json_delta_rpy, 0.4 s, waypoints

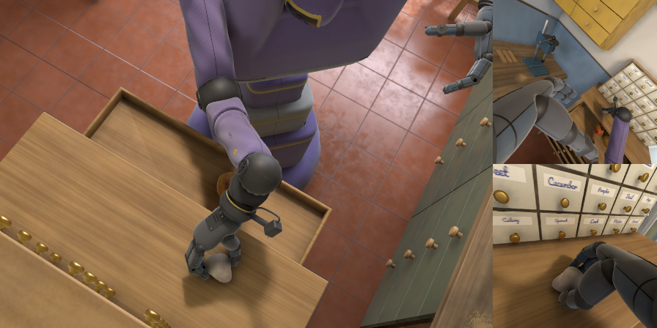R 623 -333 157, 49 2 -87, 5 -100 0, 41, tips 17 10 106, 26 67 107, 7 67 107. L 412 100 378, 3 -95 -32, -94 -13 32, 83, tips 17 11 104, 26 -92 107, 7 -92 107. Camera 767 -397 1074, -33 17 -93, 25 96 9

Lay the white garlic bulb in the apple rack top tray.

{"right": {"position": {"x": -2.8, "y": 2.9, "z": 11.9}, "grip": 0.27, "thumb": {"thumb_x": 1.1, "thumb_y": 21.4, "thumb_z": -3.6}, "index": {"index_x": 0.0, "index_y": -13.2, "index_z": -3.7}, "middle": {"middle_x": 0.0, "middle_y": -7.2, "middle_z": -1.7}}, "left": {"position": {"x": 0.1, "y": 0.2, "z": -0.1}, "rotation": {"roll": 0.0, "pitch": -0.1, "yaw": 0.0}}}
